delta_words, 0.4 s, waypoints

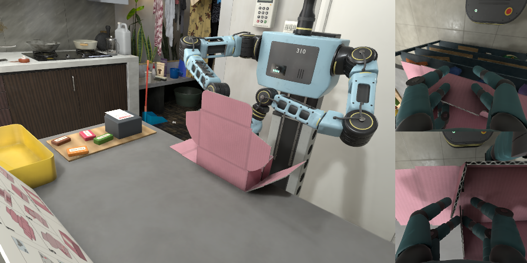R 87 471 914, -3 99 -10, 72 -5 -69, 32, tips 19 -24 131, 19 24 131, -19 7 126, -19 -7 127. L 205 464 949, -32 95 6, 76 29 -59, 40, tips 19 28 131, 19 -28 131, -19 -29 131, -19 28 131. Base. Camera 1334, 3 40 91, 100 -8 0

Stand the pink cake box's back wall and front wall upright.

R down 3 away 1 tipaway 0 close 10t500508500i500493500m500489494r500512494 L left 2 down 2 near 2 tipaway 0 open 1i500500500m500502500r500500500 B500500500
